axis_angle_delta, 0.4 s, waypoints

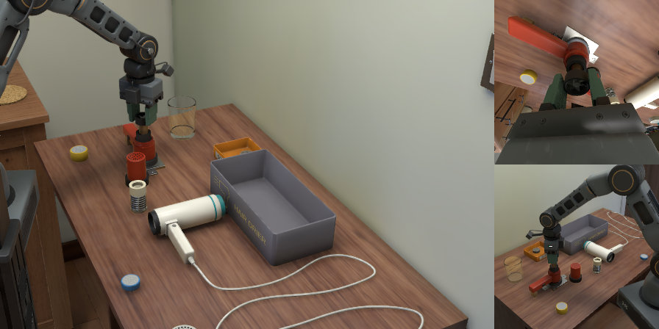R 349 -348 137, -1 0 -100, -51 -86 0, 38. Base. Camera -1198 -422 919, 85 -11 -51, -11 -99 3

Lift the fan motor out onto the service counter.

position: -2.1 -4.9 0.7; rotation: 0.07 -0.05 1.00 3.0; gripper: 3.4
base: 0.0 0.0 0.0
